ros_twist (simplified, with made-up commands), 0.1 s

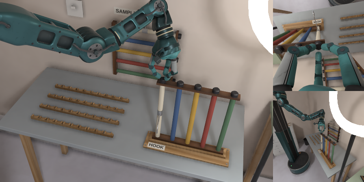R 619 -87 1080, 0 0 -100, 0 100 0, 17, tips 0 -17 152, 15 9 152, -14 8 152. Base. Camera -9 -744 1759, 47 61 -64, 80 -59 2

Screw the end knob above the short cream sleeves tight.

twist: {linear: {x: -0.002, y: 0.004, z: 0.003}, angular: {x: -0.02, y: -0.02, z: 2.16}}
gripper: {position: 0.025}
thumb: {thumb_x: 0.000, thumb_y: 0.000, thumb_z: 0.000}
index: {index_x: 0.000, index_y: 0.000, index_z: 0.000}
middle: {middle_x: 0.000, middle_y: 0.000, middle_z: 0.000}
cmd_vel: {linear: {x: 0.000, y: 0.000}, angular: {z: 0.00}}
